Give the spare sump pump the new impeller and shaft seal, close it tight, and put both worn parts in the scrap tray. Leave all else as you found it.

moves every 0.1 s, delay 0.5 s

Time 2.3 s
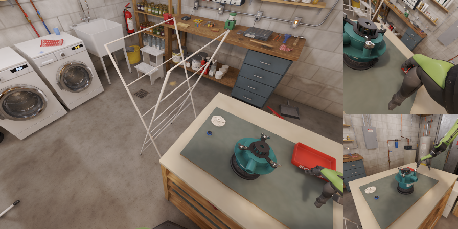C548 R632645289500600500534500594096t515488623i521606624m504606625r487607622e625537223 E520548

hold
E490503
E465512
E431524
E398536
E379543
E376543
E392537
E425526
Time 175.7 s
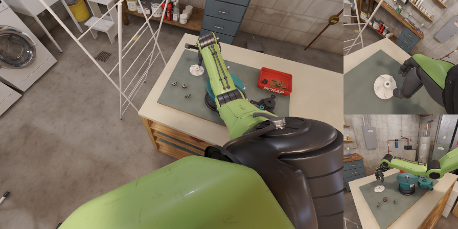C563 R541647411501600504532496595046t515516624i524577625m506577626r490541566e549608315 E476563

hold
hold
hold
R500500500
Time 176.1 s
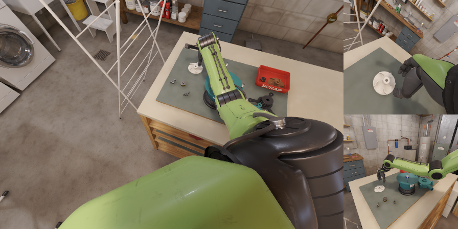C563 R541648409501600503532496595046t515516624i524577625m506577626r490541566e551607312 E476563

hold
R499500500
R495510506500497500500
R490521512500494500500
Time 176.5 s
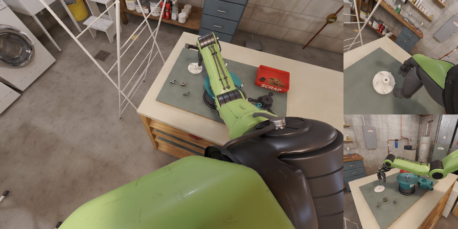C563 R541647410501600504532496595046t515516624i524577625m506577626r490541566e550607313 E476563

R487527515500492500500
R487525514500493500500
R491516509500495500500
hold
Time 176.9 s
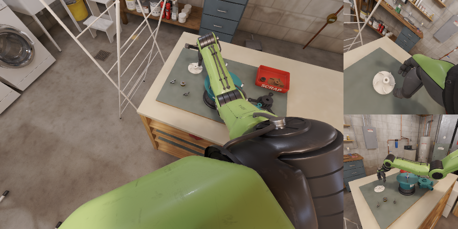C563 R541647410501600504532496595046t515516624i524577625m506577626r490541566e550607313 E476563

hold
hold
hold
R500500500
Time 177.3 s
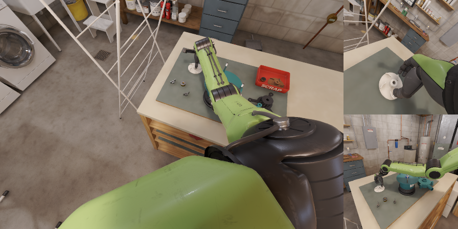C563 R537657415501600503523497597046t515516624i524577625m506577626r490541566e544604317 E476563

hold
R501500500
hold
hold
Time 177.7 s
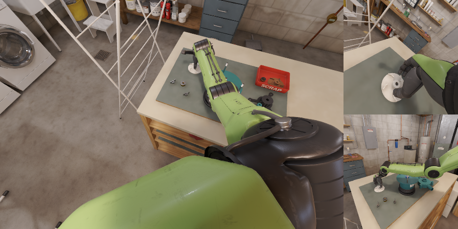C563 R536659416501600504521496598046t515516624i524577625m506577626r490541566e543603318 E476563

R500500501
hold
R500503500t500505500i500495500m500494500
R501509500
R501513500500499500500t500505500i500495500m500494500
R501512501t500504500i500495500m500494500
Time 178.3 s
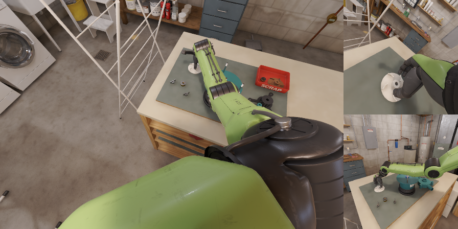C563 R536659416501600504521496598046t515516624i524577625m506577626r490541566e543603318 E476563

R500509500500499500500t500503500i500495500m500494500
Rt500503500i500495500m500494500
Rt499503501i500495500m500494500
Rt499503501i500495500m500494500
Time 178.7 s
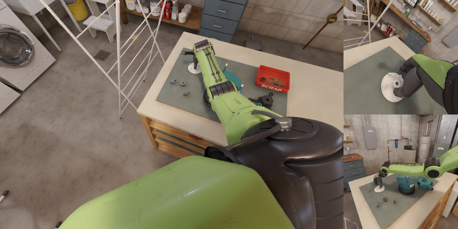C563 R536660417501600503521497598038t515519624i524573625m506572626r490541566e543603319 E476563

Rt499498500i500495500m500494499
Ri500495500m500499500
Ri500494500m500499499
Ri500494500
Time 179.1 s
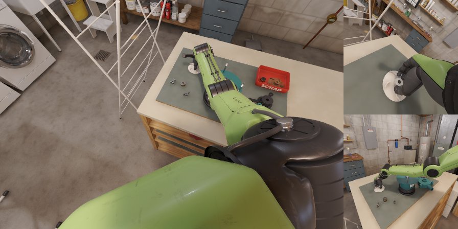C563 R536664417501600503520496598026t516525624i524567625m506565626r490541566e542602319 E476563

hold
Rt501510499i499497499m500496499
Rt502519496i498495497m500492497r500500497
Rt503524493i498491496m499490496
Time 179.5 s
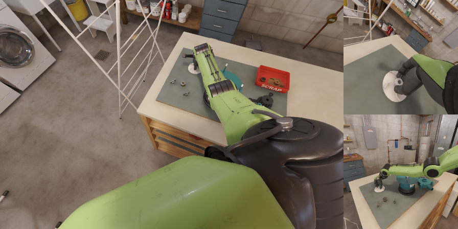C563 R536664417501600503520496598021t515524624i524561626m506560626r490541566e542602319 E476563

Rt502519494i498491496m499491496r500500497
Rt501514496i499493497m500493497r500500497
Rm500493497
R500498500r500500497
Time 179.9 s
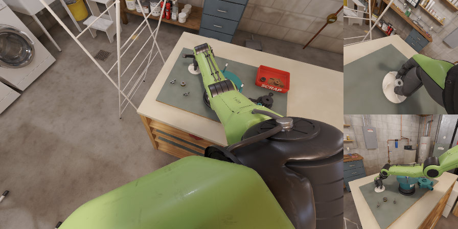C563 R536664417501600503520497598020t515523624i524557626m506560625r490541566e542602319 E476563

R500494500r500500497
R500488500500501500500
R500483500500502500500t500514497r500501498
R497478497
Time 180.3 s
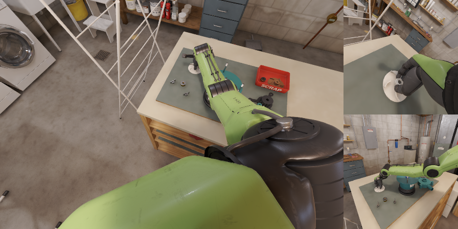C563 R537664417501600503520497598017t516526624i524558625m506559625r490541562e542602319 E476563

R491473491
R485469483500499500500r500501499
R479468476500497500500t501515496m500492497
R474468472500496500500t501517495i498492497m500491496r499501499
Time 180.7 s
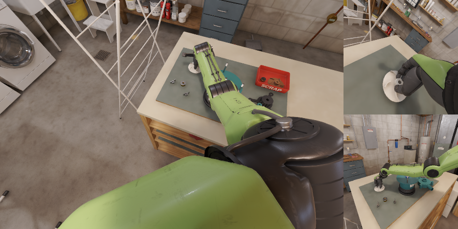C563 R537662417501600503520496598017t516526624i524558625m506559625r490541558e543603319 E476563

R472468471500494500500t501520494i498491497m500490495
R472468471500494500500i498490497
R472468471499493500500t501520494
R471468470499492500500
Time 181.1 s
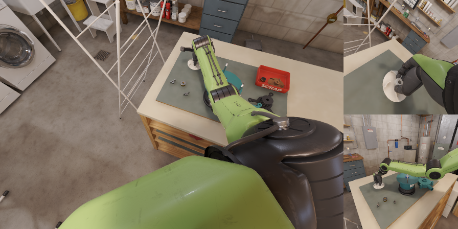C563 R533651413501600504521496598017t515526624i524558625m506559625r490542557e545606315 E476563

R471468470499492500500
R472468471499491500500
R472468471499490500500
R473469473499490500500
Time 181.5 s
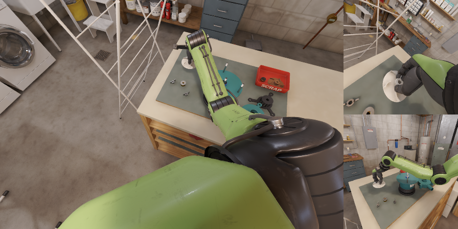C563 R523637401501600505514495599017t515526624i524558625m506559625r489543556e545612309 E476563

R475472475499491501500
R481479482500493501500
R490490491
Rt501518495i498492497m499491496
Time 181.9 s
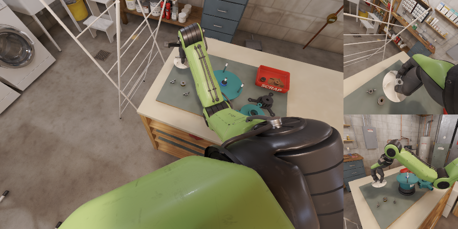C563 R512624389501600504503496600017t515526624i524557625m507559625r489543556e540615306 E476563

R499500500499500500500t500514497i498494498m499493497
hold
hold
Rt501515496
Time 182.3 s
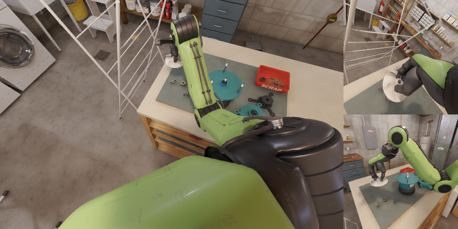C563 R503613379500600504490496599017t515526624i524557625m507559625r489543556e533615306 E476563

R500500500
B499500492
B497500477
B495500459
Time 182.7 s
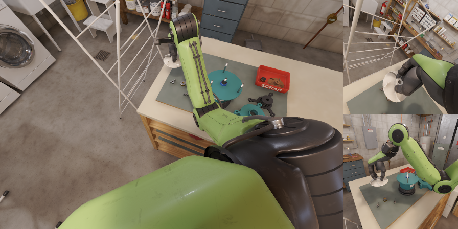C563 R502612378499600504490496599017t515526624i524558626m506559625r489543556e532615306 E476563

R503499499 B492500444
B491501434
B490501429
B491501430
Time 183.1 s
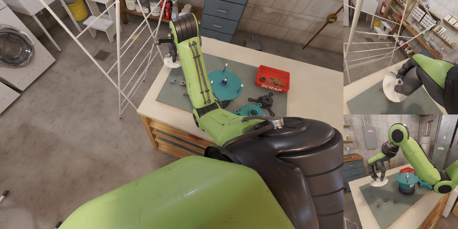C563 R502612378500600503490496599017t515526624i523558626m506559625r489543556e532615306 E476563

B491501435
B492500445
Rt500514496 B494500459
B497500476
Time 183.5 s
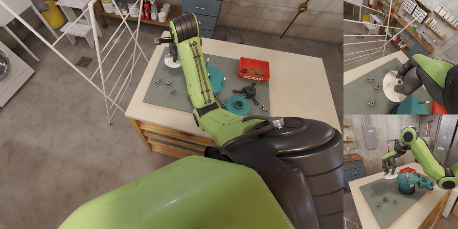C563 R502612378500600504490496599017t515526624i523558626m506559625r489543556e532615306 E476563

R498500500
hold
hold
hold
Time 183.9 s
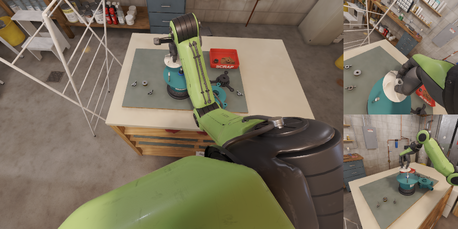C563 R502612378500600504490496599017t515526624i523558626m506559625r489543556e532615306 E476563

hold
hold
hold
R499506501
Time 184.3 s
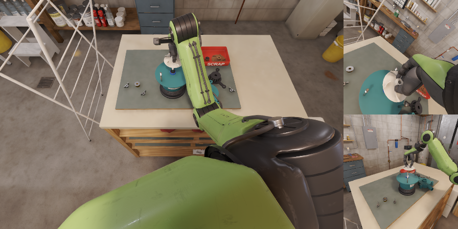C563 R502612378499600504490496599017t515526624i523558626m506559625r489543556e532615306 E476563

R499511501
R499509501
hold
hold
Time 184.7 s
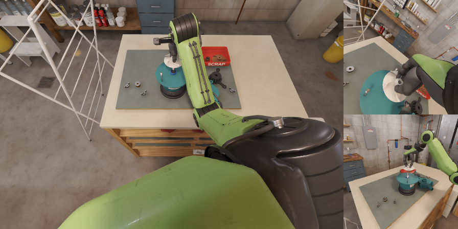C563 R502612378499600504490496599017t515526624i523558626m506559625r489543556e532615306 E476563

hold
hold
hold
R500499499
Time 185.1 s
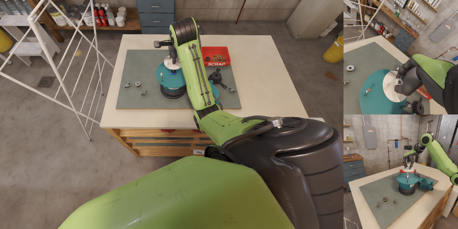C563 R502615378499600503489497599017t515526624i523558626m506559625r489543556e532616305 E476563

Rt499514496
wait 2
R499507501500499500500
R499514501
R499516500500499500500
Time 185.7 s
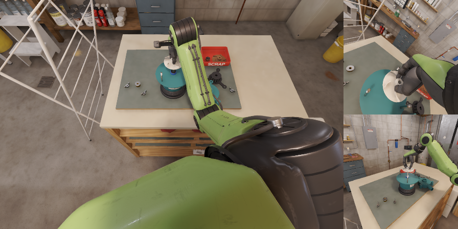C563 R502615378499600504489496599017t515526624i523558626m506559625r489543556e532616305 E476563

R499514500
R500510500
R500507500
R500505500
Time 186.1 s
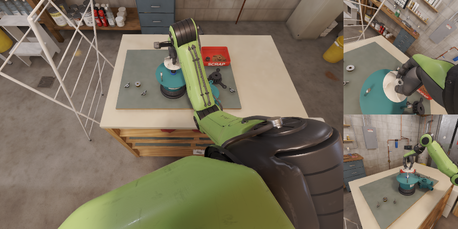C563 R501617379499600504489496599017t514526624i523558626m506559625r489543556e532616304 E476563

R500505500
hold
hold
hold
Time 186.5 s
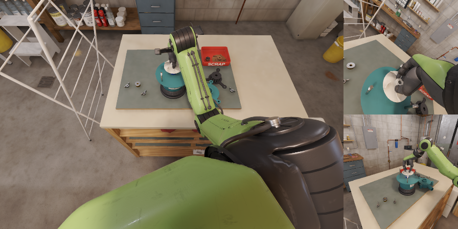C563 R501622379499600504488496599017t514526624i523558626m506559625r489543556e533618301 E476563

R500505500
R500510500500499500500
R500512499
R499511499
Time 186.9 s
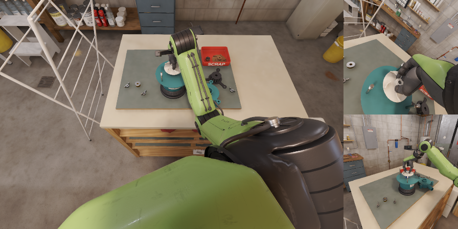C563 R501624379499600504488496599017t514526624i523558626m506559625r489543556e534619300 E476563

R500509500
R500506500
R500503500
hold
hold
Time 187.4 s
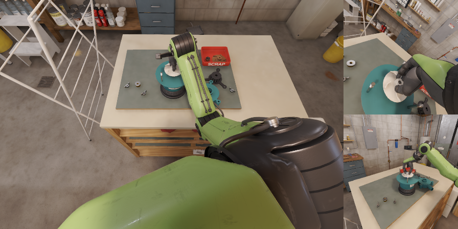C563 R501627379500600504488496599017t514526624i523558626m506559625r489543556e534620299 E476563

Rt501507499i499497499m500496499
Rt500499500i500499500m500499500
Rt500499500i500502500m500501500
R500499500t500498500i500503500m500503500
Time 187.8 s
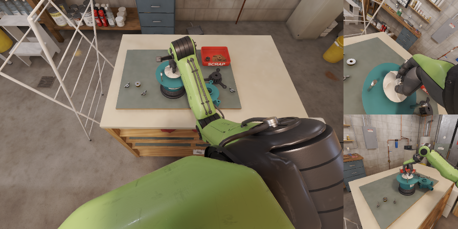C563 R501630379499600504487496599017t514526624i523558626m506559625r489543556e535621297 E476563

R500493500t500497500i500504500m500504500
R499485500t500492500i500512500m500511500r500499502
R498474500t500485500i500519500m500518500r500499505
R493467501500498500500t501489500i500517500m500516500r501499505
R478470502500493500500t501496500r501499506
R463479504499487500500r500499505
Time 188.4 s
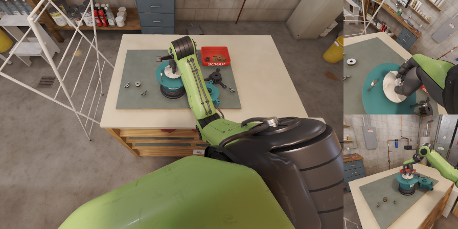C563 R501630379499600503487497599022t514524624i523560626m506561625r489543556e535620298 E476563

R453489504499484500500r500499504
R448496505500483500500
R448502504500483501500
R449506504500484501500m501500500
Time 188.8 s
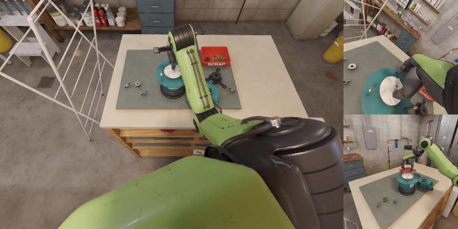C563 R499618379499600504485496599054t515511624i524579626m506579625r490542561e532618302 E476563

R453516503501487501500
R458527503501489501500
R467538502500491500500
R474544502500493500500
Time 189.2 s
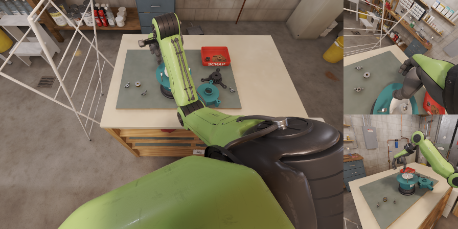C563 R480615381499600502463497593054t515512624i524581626m506581625r490540566e518612306 E476563

R479548501500496500500
R483549501501497501500
R486548501501498500500
R490548500
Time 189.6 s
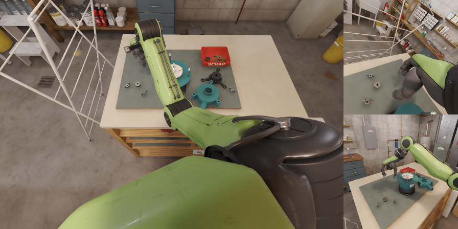C563 R461623382498600502447497585054t515512624i524581626m507581625r490540566e507609305 E476563

R495542500
R498533499
R500518500
hold
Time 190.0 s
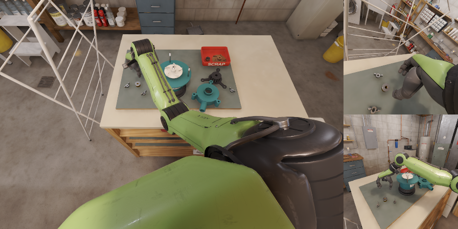C563 R453642383498600502441497581054t515512624i524581626m507581625r490540566e504610301 E476563

R500500500
hold
R500501500t500505500i500496500m500496500
R500505501i500495500m500495500
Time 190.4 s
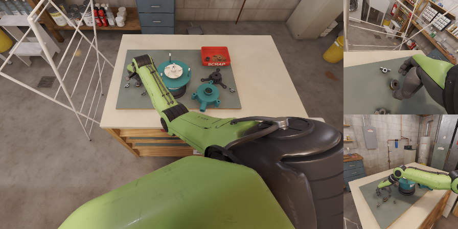C563 R450659383498600502441497581054t515512624i524581626m507581625r490540566e504611300 E476563

R500511502t500505500i500495500m500495500
R500512502t500504500i500494500m500495500
R500510501t500504500i500494500m500495500
Rt500504500i500494500m500495500
R500502499t500504500i500493500m500495500
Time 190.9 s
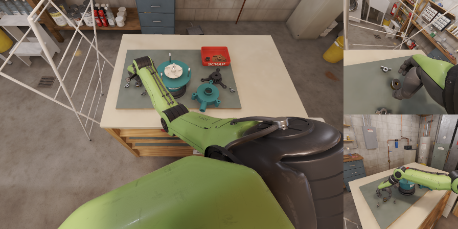C563 R450659383498600503441497581052t515513624i524580626m507580625r490540566e504611300 E476563

R500500500t500504500i500493500m500495500
Rt500504500i500493500m500495500
Rt500505500i500493500m500495500
Rt499500500i500498499m500495500
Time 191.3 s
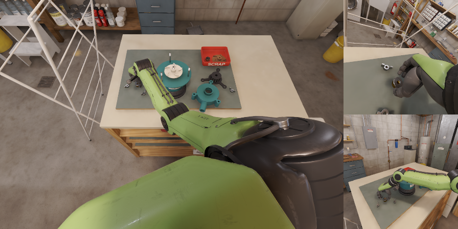C563 R450664384498600503441497581039t515519624i524572626m507573625r490540566e504610301 E476563

Rt500499500m500495500
Rt500505499i500495499m500499499
Rt501511498i499493499m500499499r500500499
Rt501513498m499498499r500500497
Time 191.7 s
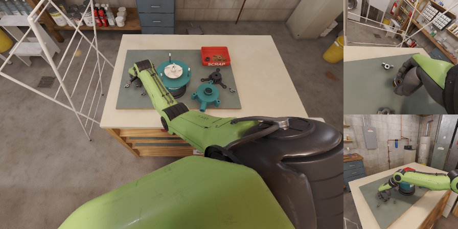C563 R450664384498600503441497581028t515523625i524565626m507567625r490540566e504610301 E476563

Rt501511498m499496499
Ri499494498m500496498r500500497
Ri499493498r500500497
R500496500m500496498
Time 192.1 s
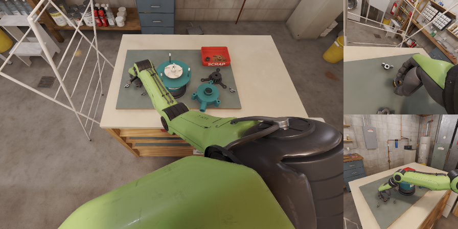C563 R450664384498600503441497581026t515522625i524562625m507563626r490540566e504610301 E476563

R500491500t502511497r500500497
R500485500
R500480499t502511498r500501497
R501471499
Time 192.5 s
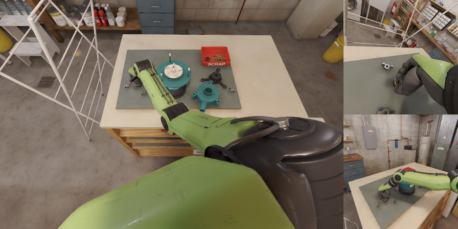C563 R450664384498600503441497581024t515524625i524562626m506564625r490540563e504610301 E476563

R503463500
R509455500500501500500t501512498r500501499
R515451499500503500500
R519451498500504500500i499493498r500501499
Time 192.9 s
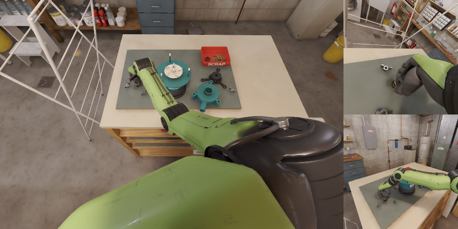C563 R450661384498600503441497581023t515524624i524562626m506564625r490540559e504610301 E476563

R521452497500504500500t501513497i498492498m500495498r500501499
R525454497499506500500
R530458497499508500500
R538467497500510500500
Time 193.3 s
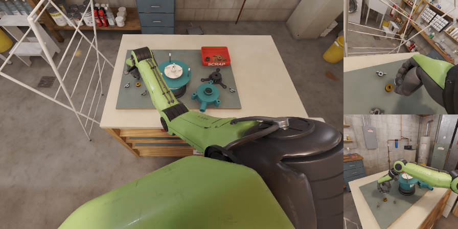C563 R452646384498600503441496581023t515524625i524562626m506563625r490542557e504610301 E476563

R546477496500513500500
R550488495499515499500
R552496495499516499500
R551500495500517499500
